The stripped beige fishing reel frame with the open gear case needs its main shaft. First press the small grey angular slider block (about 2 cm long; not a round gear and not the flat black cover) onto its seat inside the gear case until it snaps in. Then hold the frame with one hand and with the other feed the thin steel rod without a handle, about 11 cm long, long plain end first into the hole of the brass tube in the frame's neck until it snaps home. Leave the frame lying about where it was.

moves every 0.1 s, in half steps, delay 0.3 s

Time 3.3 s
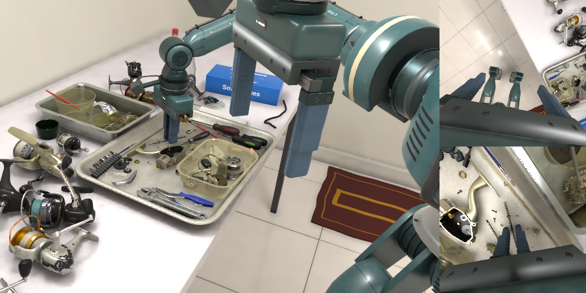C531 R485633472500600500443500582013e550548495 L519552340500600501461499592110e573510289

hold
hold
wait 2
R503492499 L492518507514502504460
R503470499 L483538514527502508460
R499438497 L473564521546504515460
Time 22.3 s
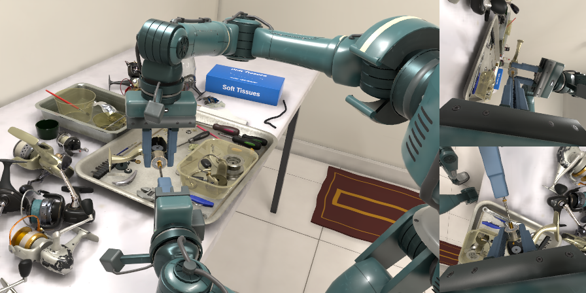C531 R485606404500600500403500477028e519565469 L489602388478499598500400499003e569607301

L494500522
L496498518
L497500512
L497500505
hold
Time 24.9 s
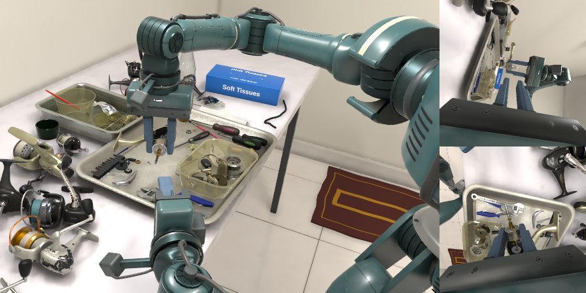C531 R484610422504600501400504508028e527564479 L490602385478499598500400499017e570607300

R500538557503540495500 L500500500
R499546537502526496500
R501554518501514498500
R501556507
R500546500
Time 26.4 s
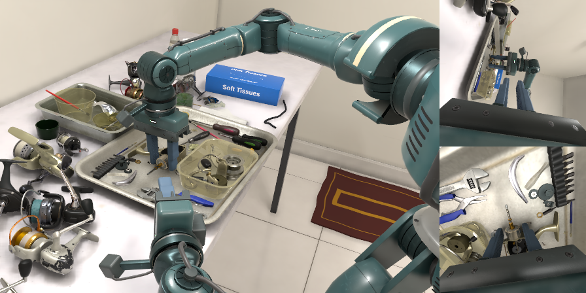C531 R484631442510599500415509552040e537564487 L490602385478499598500400499017e570607300

R499482502
R497464501499498502500
R491454500499486506500
R481456498498472514500
R467468496496454522500
R457482493495440531486
R451492493495432535500
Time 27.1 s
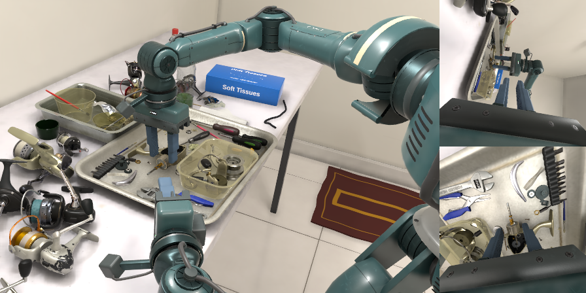C531 R484625442508600499413508548040e538563488 L490602385478499598500400499017e570607300

R451496493495430535500
R453498492495430535500
R454502490495430535500
R457504489495434535500
R461504489495440531500
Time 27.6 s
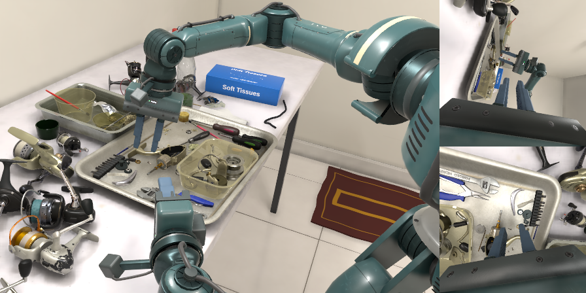C531 R473621440484598493401484498026e541561490 L490602385478499598500400499017e570607300

R471504491496454522500
R482502496499470517500
R492502498500484509500
hold
R498500499
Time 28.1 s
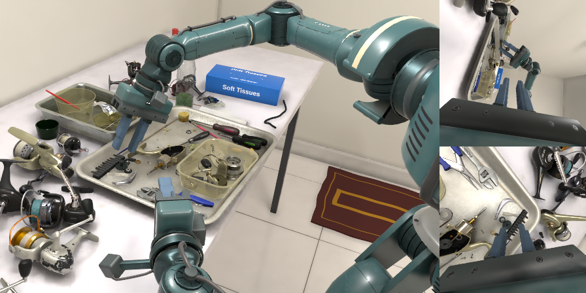C531 R462621438466591475424458450026e543560492 L490602385478499598500400499017e570607300

hold
hold
R499514502498498499500
R498528504498494499500
R498532504500494500500
R497524503
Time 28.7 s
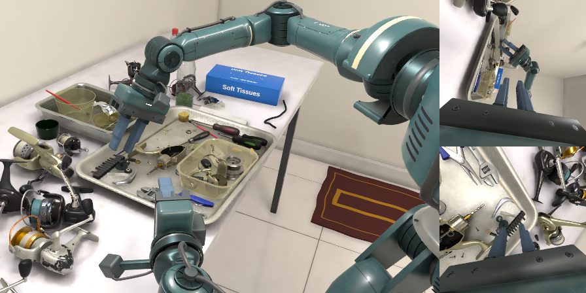C531 R461621438464589472430455445026e544560492 L490602385478499598500400499017e570607300

R497518501500498500500
R500516500
R500516500
R500514500
hold
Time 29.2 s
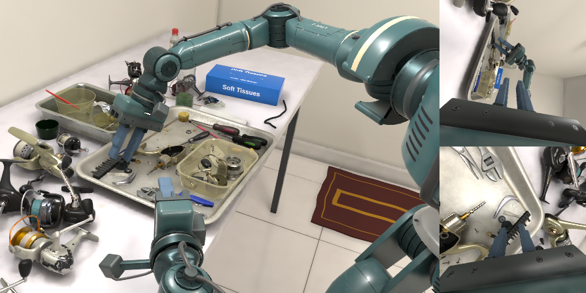C531 R460628438465589471431455443026e543561491 L490602385478499598500400499017e570607300

hold
R506508496
R512508492
R518508489501504498500
R520508489501508498500
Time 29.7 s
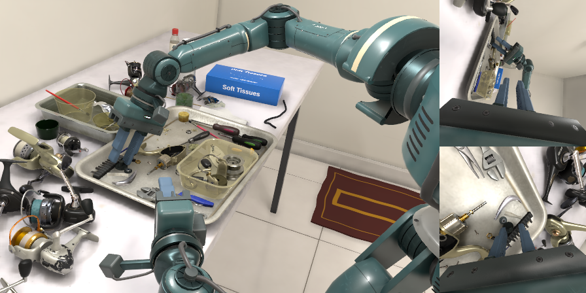C531 R461629438465589471432455443026e542562491 L490602385478499598500400499017e570607300

R520510494502516496500
R520510500503526495500
R515510505503538495500
R512510508503548495500
R508510510500554496500
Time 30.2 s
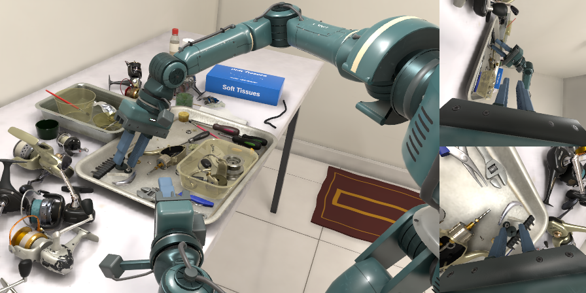C531 R464629436464589473428455447025e544561492 L490602385478499598500400499017e570607300

R508508510499556497500
R508508512499556497500
R508508512501556498500
R509508515501556498500
R509508515499556497500e481506489
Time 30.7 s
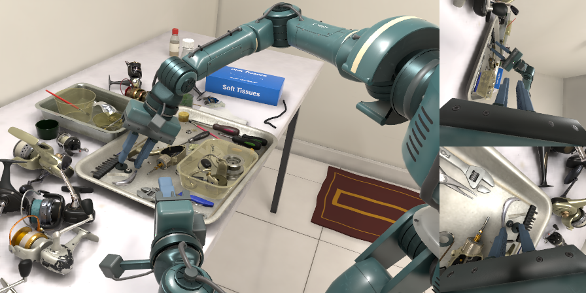C531 R466629438458590490412457480025e544561492 L490602385478499598500400499017e570607300

R509508515499556497500
R509508513501554498500
R509508513501544498500
R507508510501532498500
R506508507501518498500
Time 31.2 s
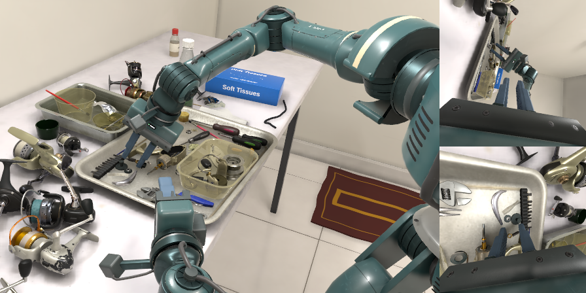C531 R467629441459590510413457524025e540563489 L490602385478499598500400499017e570607300

R503506503
R504496502499502497500
R504488500495500496500
R507490494478496490500
R509498486461492484500
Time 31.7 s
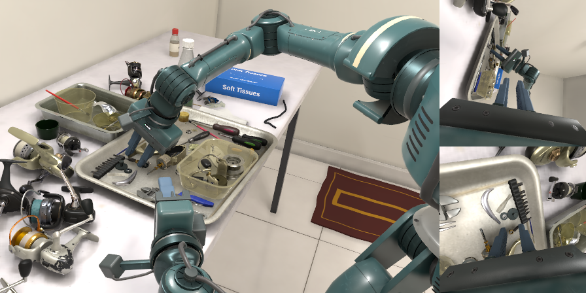C531 R468630443463591520421457544025e537565487 L490602385478499598500400499017e570607300

R512504483446492478500
R513504482443492476487
R511502485452492480500
R508500488466494487500
R503500493482498492500
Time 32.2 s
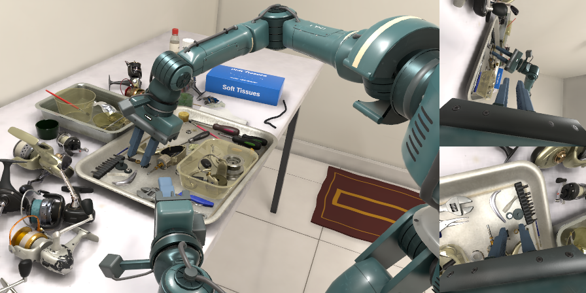C531 R470629441473596496415478549026e542562490 L490602385478499598500400499017e570607300

hold
hold
hold
hold
R501506498500494500500
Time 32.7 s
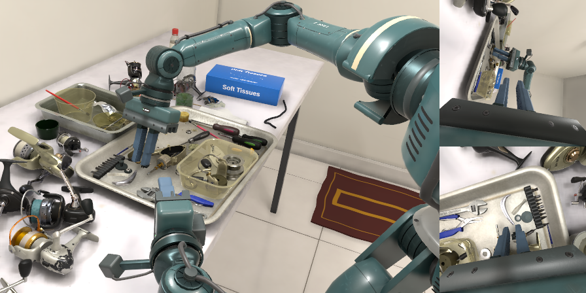C531 R472629438484594470413501549013e544560492 L490602385478499598500400499017e570607300

R501512498500490500500
R500514500500492500500
R500512500
R502508501
R503504503
hold
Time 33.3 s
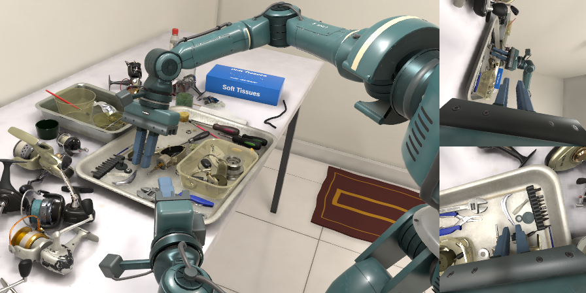C531 R472631438485594469410501544013e543561491 L490602385478499598500400499017e570607300

hold
R500502500500500500487
hold
hold
R500500500
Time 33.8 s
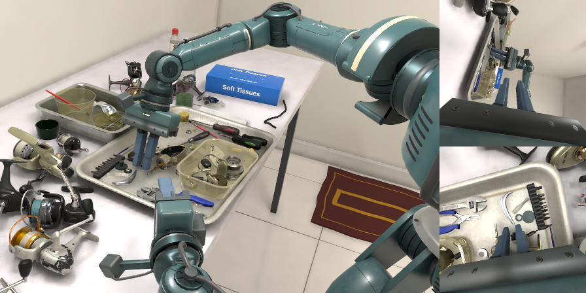C531 R472632439485594469410501544013e543561492 L490602385478499598500400499017e570607300

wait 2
R501486503
R501470503
R504452506
R507446508
R522458519500502496500
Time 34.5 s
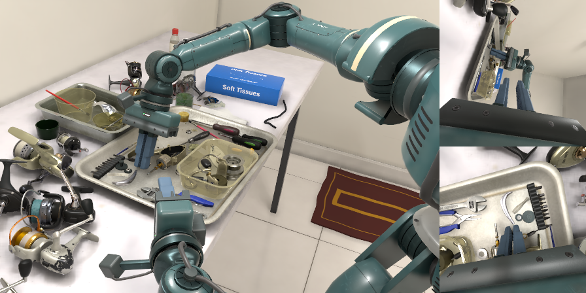C531 R472631439485594469410501544005e544561492 L490602385478499598500400499017e570607300

R539478529500504491500
R551492537498506490500
R554500536498506490500
R549504533498506490500e539484516
R540508527500506491500e531490510
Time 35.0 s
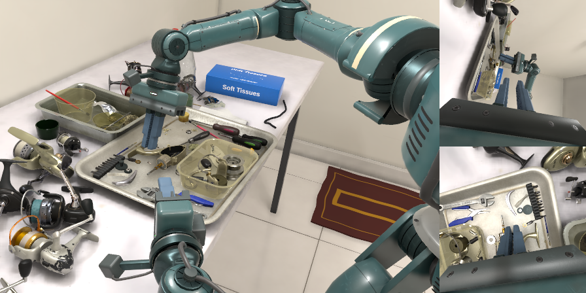C531 R477621443487594469411503546005e549556495 L490602385478499598500400499017e570607300

R526514516
R513520506500502496500
hold
R500506500500500500500
hold
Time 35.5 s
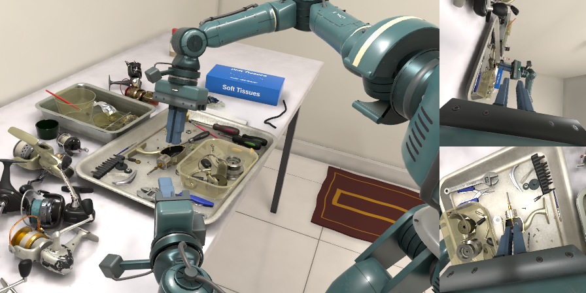C531 R488622450492595469414510550005e558551498 L490602385478499598500400499017e570607300

hold
hold
R500506500
R500514500502498501500
R502518501
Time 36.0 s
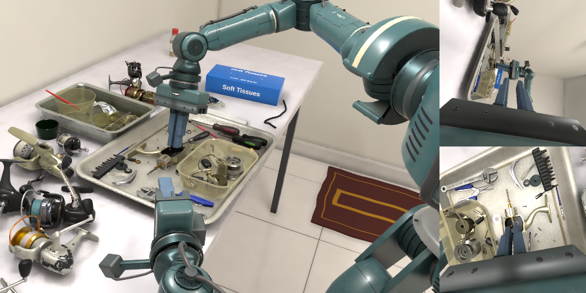C531 R489624450493595468414510550005e558551498 L490602385478499598500400499017e570607300

R502514501
R500508500
R500504500
hold
hold
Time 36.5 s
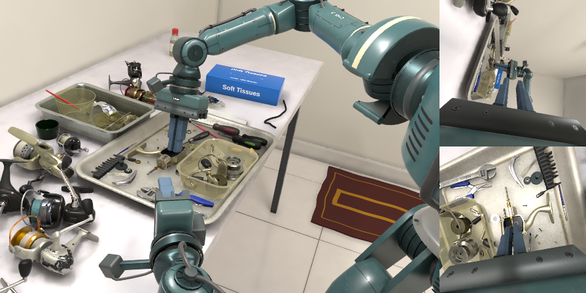C531 R489627450493595469414510549005e558552498 L490602385478499598500400499017e570607300

hold
R500502500
R498504499
R500506500499500502500
R500504500500500504500
R502502501498500508500
R502502501497500512500
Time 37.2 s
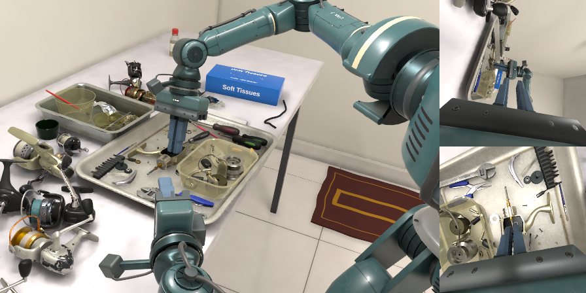C531 R489627450493595469414510549005e557552498 L490602385478499598500400499017e570607300

R502502501498500514500
R502502501498500514500
R502504501498500514500
R502504501498500514500
R503504499499500513500
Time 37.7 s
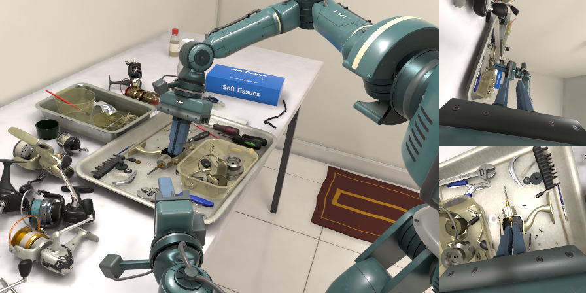C531 R489628450485594468413503549005e561550498 L490602385478499598500400499017e570607300

R503502499498500510500
hold
hold
hold
hold
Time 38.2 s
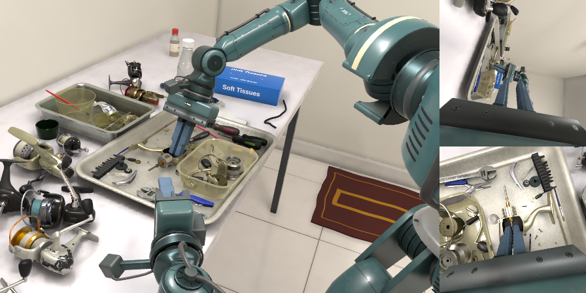C531 R490629450474591466413494549005e565547499 L490602385478499598500400499017e570607300

R500504500
R500506500
R500508500
hold
hold
hold
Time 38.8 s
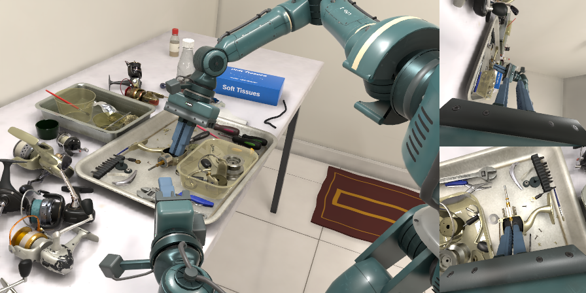C531 R490629450474590466413493549005e565547499 L490602385478499598500400499017e570607300

hold
R502510501
hold
R502512501
R502512501
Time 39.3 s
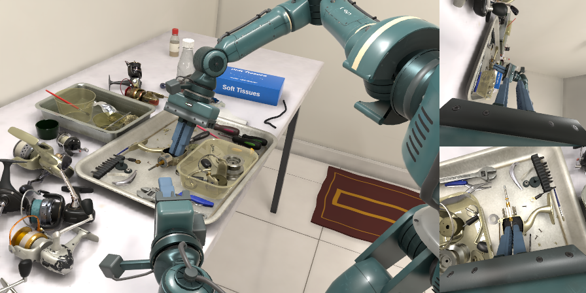C531 R490629450473590466413493550005e565547499 L490602385478499598500400499017e570607300

R502512501
hold
hold
R502514501
R502516501
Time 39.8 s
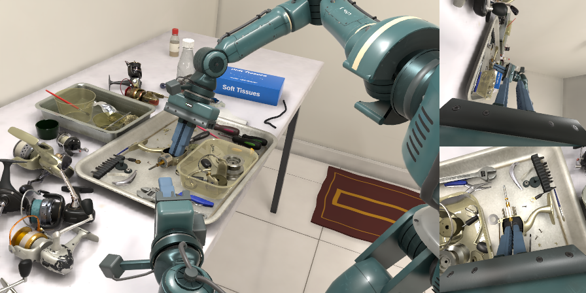C531 R490629450473590466413493550005e565547499 L490602385478499598500400499017e570607300

R502518501501500498500
hold
R502518501
hold
hold
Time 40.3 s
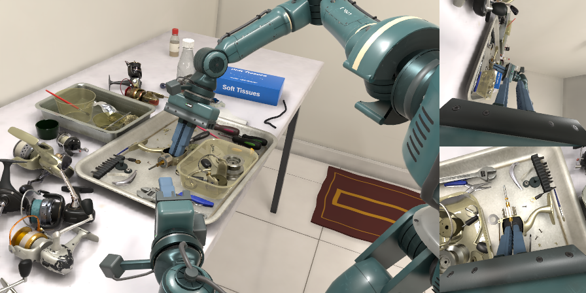C531 R490629450473590466414493550005e565547499 L490602385478499598500400499017e570607300

hold
R502520501
R502524501
R502526501
R502528501
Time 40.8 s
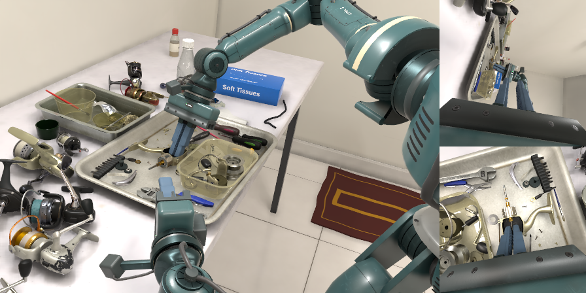C531 R489629450473590466414493550005e565547499 L490602385478499598500400499017e570607300

hold
hold
hold
hold
R504520502
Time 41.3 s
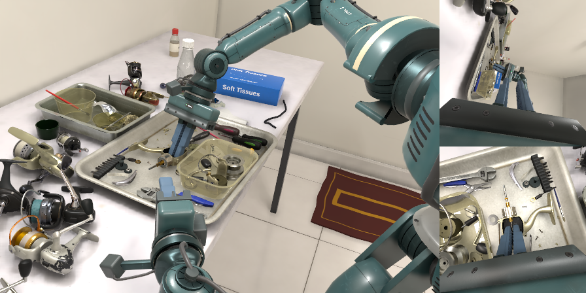C531 R489630450472590465414492550005e565547499 L490602384478499598500400499017e570607300

R504514502501500498500
R502508501
R502502501
R502498501501500494500
R502496501502500492500
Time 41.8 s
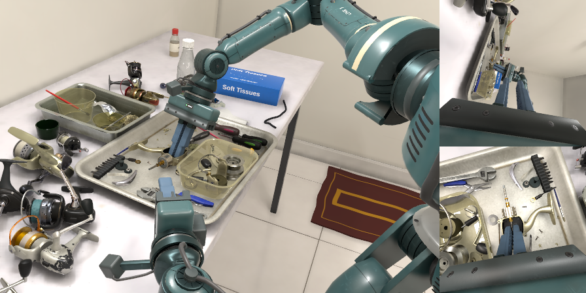C531 R489630450472589465414492550005e565547499 L490602385478499598500400499017e570607300

R497496501504500486500
R497498501508500484500
R497498501508498484500
R500498500505498485500
R498498499502500490500
